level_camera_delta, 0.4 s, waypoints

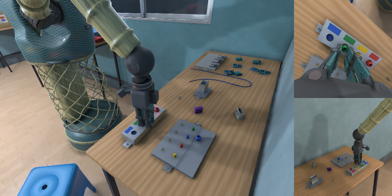R -32 412 450, 0 100 0, 34 0 94, 18. Camera 465, -4 57 82, 100 7 0

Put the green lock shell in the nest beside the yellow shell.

R500507499500500500495
